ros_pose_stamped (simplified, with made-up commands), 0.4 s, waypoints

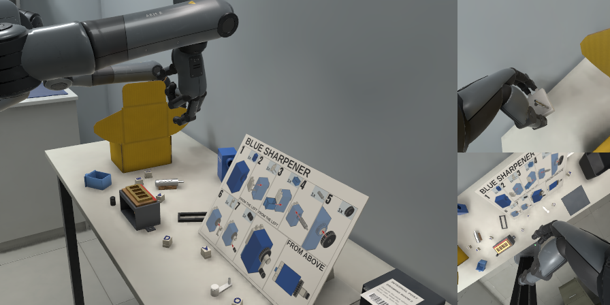R 528 -18 418, -66 48 -57, 49 -30 -82, 84, tips 17 -3 124, 28 97 124, 6 97 125, -13 40 67. L 395 735 134, 8 -2 -100, -90 -43 -7, 62, tips 17 -6 124, 27 -84 125, 6 -85 125, -13 -42 56. Base. Camera 735 -916 661, -8 92 -37, 99 10 3
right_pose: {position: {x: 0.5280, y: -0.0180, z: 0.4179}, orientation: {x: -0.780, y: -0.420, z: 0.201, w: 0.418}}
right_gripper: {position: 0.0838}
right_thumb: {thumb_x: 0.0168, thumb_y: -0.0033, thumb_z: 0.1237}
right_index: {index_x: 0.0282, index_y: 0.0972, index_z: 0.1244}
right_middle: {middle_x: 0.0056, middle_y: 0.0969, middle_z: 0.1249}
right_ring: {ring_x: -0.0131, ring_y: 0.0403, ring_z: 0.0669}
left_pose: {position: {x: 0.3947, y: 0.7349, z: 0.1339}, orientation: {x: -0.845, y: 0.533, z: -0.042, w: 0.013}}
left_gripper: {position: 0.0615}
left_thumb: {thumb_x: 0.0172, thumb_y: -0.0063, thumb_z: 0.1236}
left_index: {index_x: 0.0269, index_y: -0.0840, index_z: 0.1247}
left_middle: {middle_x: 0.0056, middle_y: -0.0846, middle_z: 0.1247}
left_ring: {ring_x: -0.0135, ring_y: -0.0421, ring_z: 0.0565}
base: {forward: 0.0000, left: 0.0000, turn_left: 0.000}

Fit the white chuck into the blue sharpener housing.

right_pose: {position: {x: 0.5133, y: -0.0502, z: 0.4025}, orientation: {x: -0.761, y: -0.297, z: 0.267, w: 0.512}}
right_gripper: {position: 0.0839}
right_thumb: {thumb_x: 0.0169, thumb_y: -0.0035, thumb_z: 0.1236}
right_index: {index_x: 0.0277, index_y: 0.0973, index_z: 0.1244}
right_middle: {middle_x: 0.0056, middle_y: 0.0971, middle_z: 0.1248}
right_ring: {ring_x: -0.0131, ring_y: 0.0403, ring_z: 0.0667}
left_pose: {position: {x: 0.3748, y: 0.7133, z: 0.2708}, orientation: {x: -0.789, y: 0.600, z: -0.130, w: 0.029}}
left_gripper: {position: 0.0475}
left_thumb: {thumb_x: 0.0193, thumb_y: -0.0282, thumb_z: 0.1216}
left_index: {index_x: 0.0260, index_y: -0.0735, index_z: 0.1246}
left_middle: {middle_x: 0.0056, middle_y: -0.0745, middle_z: 0.1233}
left_ring: {ring_x: -0.0134, ring_y: -0.0422, ring_z: 0.0563}
